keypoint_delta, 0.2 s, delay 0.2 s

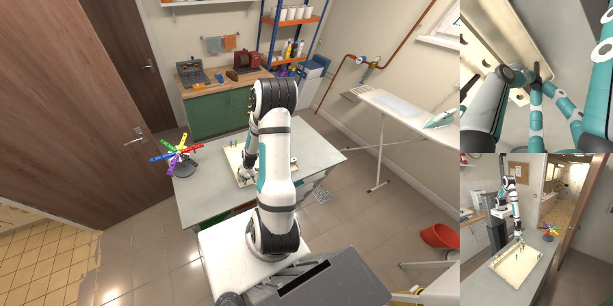R 102 854 481, 0 100 0, -92 0 -39, 13, tips 0 -15 146, 109 -35 132, 8 12 146, -9 12 145, -111 -36 131. Base. Camera 933, 0 78 63, 100 0 0

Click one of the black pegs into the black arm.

R491440501487500495512500505t500523484i491503507m488483486r512484487l510503508 B500500500
